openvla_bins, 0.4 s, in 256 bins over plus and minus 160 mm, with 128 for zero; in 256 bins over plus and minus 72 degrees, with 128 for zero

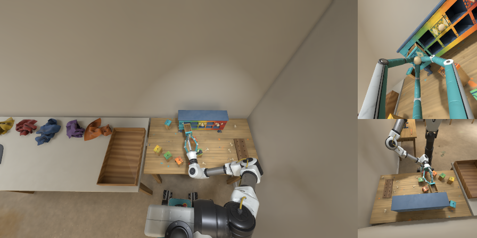R 82 145 1163, -11 -78 62, 27 58 77, 16, tips 0 -16 198, 15 9 199, -8 6 197. Base. Camera 2040, 0 -55 -84

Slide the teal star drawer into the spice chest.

128 128 128 128 128 128 1 128 128 128 127 127 127 127 128 128 128 128 128
